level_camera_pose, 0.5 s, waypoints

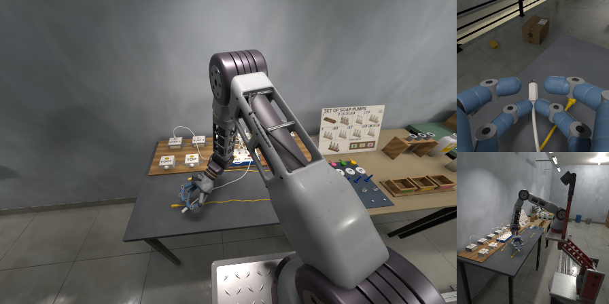R -176 615 301, -61 50 -62, -71 0 70, 22, tips 18 -19 131, 18 19 130, -18 9 145, -18 -8 145. Base. Head -6 45. Camera 692, 0 70 71, 100 0 0
R456654325439550438429500570022t500500500i500500500m500500500r500500500 B500500500 E500500

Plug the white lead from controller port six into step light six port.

R455653326439551439429498570022m500486493r500515492
